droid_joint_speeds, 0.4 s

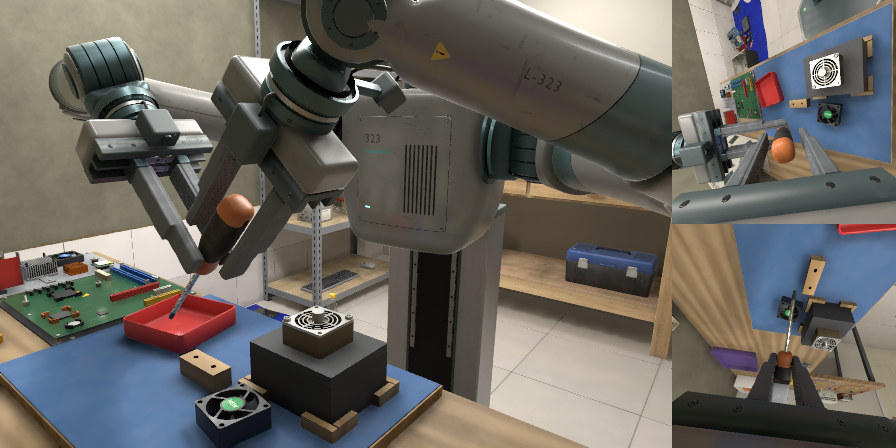R joints 104 34 -94 101 -63 48 -23, 620 29 199, 8 70 -71, -99 11 -1, 27. L joints 89 35 -68 92 115 -78 -127, 624 51 218, -7 -66 -75, 8 74 -66, 56. Torso joints 570. Base. Camera 941 402 340, -81 -54 -23, -56 83 0

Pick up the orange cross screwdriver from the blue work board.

[-0.01, 0.00, 0.00, -0.01, 0.01, 0.00, -0.01, 1.00, -0.01, 0.01, 0.01, 0.01, 0.00, 0.01, 0.00, 1.00, 0.000, 0.000, 0.000, 0.000]
